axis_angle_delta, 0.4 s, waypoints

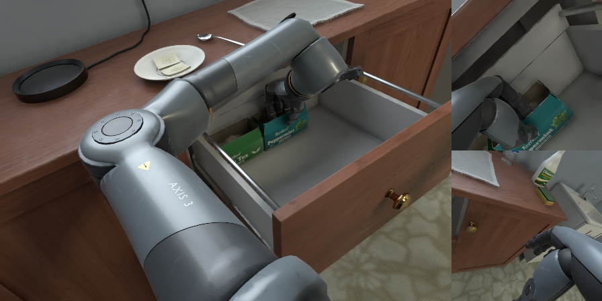R 676 -70 268, 0 0 -100, 100 0 0, 96, tips 17 -13 122, 29 106 123, 6 107 125, -18 107 121. L 665 278 71, 7 7 -99, -83 -55 -10, 3, tips 17 -35 124, 24 -55 125, 6 -53 124, -13 -50 121. Camera 64 253 519, 71 22 -67, 18 -97 -13

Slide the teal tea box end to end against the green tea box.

right position: 0.0 0.0 0.0
left position: 0.2 0.1 1.5; rotation: 0.10 -0.38 0.92 4.3; gripper: 2.2; thumb: 0.0 0.8 0.0; index: 0.1 -1.0 0.0; middle: 0.0 -1.2 0.1; ring: -0.1 -1.2 0.0
